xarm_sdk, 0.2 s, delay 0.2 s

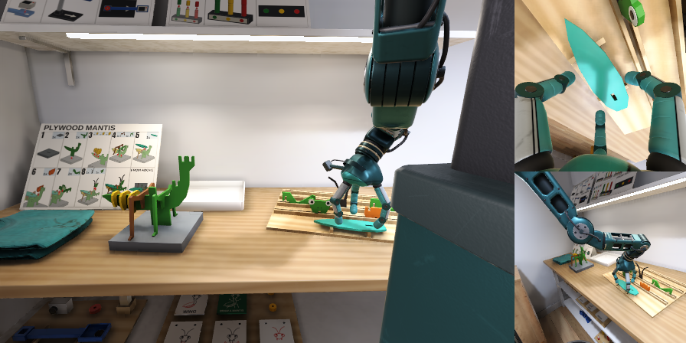R 396 -182 810, 0 0 -100, 11 -99 0, 84, tips 0 -51 152, 44 25 153, -43 25 152. Base. Camera -142 180 1073, 95 -18 -24, -19 -98 0
arm.set_servo_cartesian([395.6, -181.7, 810.0, -179.8, -0.1, 6.2])
arm.set_gripper_position(484)
arm.move_thumb(0.0, -50.9, 152.5)
arm.move_index(43.5, 25.1, 152.7)
arm.move_middle(-43.4, 25.0, 152.3)
base.move(0.0, 0.0, 0.0)

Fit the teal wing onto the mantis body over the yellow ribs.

arm.set_servo_cartesian([398.0, -178.4, 802.7, -179.8, -0.1, 6.7])
arm.set_gripper_position(487)
arm.move_thumb(0.0, -51.1, 152.5)
arm.move_index(43.7, 25.6, 152.7)
arm.move_middle(-43.5, 25.5, 152.3)
base.move(0.1, 0.0, 0.0)
